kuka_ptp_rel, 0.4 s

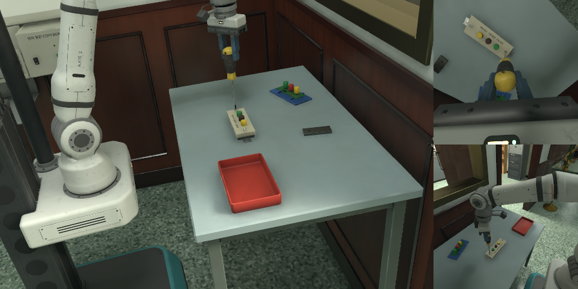R joints -15 13 96 0 71 -21, 534 126 968, 1 0 -100, -60 80 -1, 31. Torso joints 320. Base. Camera 240 -1089 1414, 15 84 -51, 96 -24 -12

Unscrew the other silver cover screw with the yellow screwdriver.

PTP_REL {A1 0.47, A2 0.08, A3 -0.15, A4 -0.12, A5 0.39, A6 48.65}
GRIP(21.7)
